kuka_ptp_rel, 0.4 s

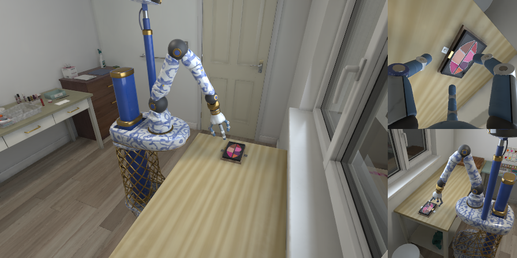R joints 8 19 31 137 -51 15 68, 424 123 126, 29 7 -95, 96 -1 29, 90, tips 0 -53 147, 46 26 147, -46 26 147. Torso joints 547. Base. Camera 670 -979 809, -32 80 -50, 93 36 0

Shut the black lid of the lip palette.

PTP_REL {A1 8.63, A2 -2.94, A3 8.45, A4 0.66, A5 9.16, A6 1.57, A7 -9.28}
GRIP(89.6)
